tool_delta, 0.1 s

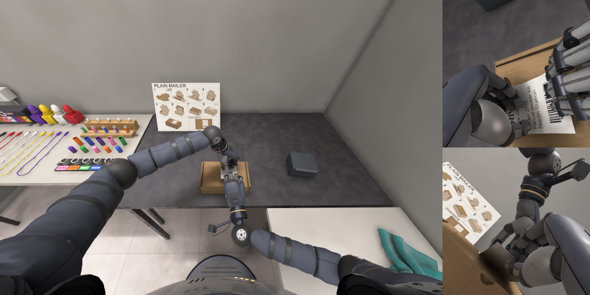R 34 567 332, 1 47 88, -21 -86 46, 0, tips 15 40 124, 21 55 125, 4 51 125, -13 48 122, -28 50 109. L 29 584 400, -20 98 -8, -92 -21 -32, 18, tips 15 -29 125, 21 -60 124, 4 -64 124, -13 -66 122, -28 -68 110. Base. Head 0 48. Camera 673, 0 74 67, 100 0 0

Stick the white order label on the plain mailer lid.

R500500500500500500501t500499500i500502500m500502500r500502500l500502500 L500502509498500500508t500499499i500489502m500495502r500500500l500499500 B500500500
